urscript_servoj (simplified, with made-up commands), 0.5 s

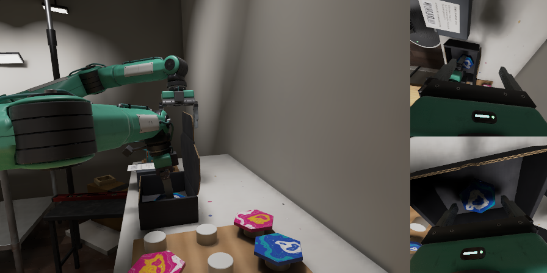R joints 95 13 -97 82 88 -81 70, 650 23 52, 14 1 -99, 1 100 1, 104. L joints 114 29 -107 68 120 -86 -54, 715 179 227, 0 -21 -98, 100 -2 0, 104. Torso joints 527. Base. Camera 593 -729 345, 22 96 -17, 97 -23 -3
right: servoj([1.6525, 0.2185, -1.7006, 1.4302, 1.5312, -1.4060, 1.2302])
right: rq_move(13)
left: servoj([1.9820, 0.5027, -1.8628, 1.1830, 2.1021, -1.5038, -0.9493])
left: rq_move(14)
set_torso([0.527])
set_base([0.000, 0.000, 0.0000])

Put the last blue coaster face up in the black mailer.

right: servoj([1.7386, 0.3985, -1.6682, 1.5647, 1.5952, -1.4696, 1.1756])
left: servoj([1.9829, 0.5020, -1.8623, 1.1812, 2.1029, -1.5057, -0.9498])
set_torso([0.526])
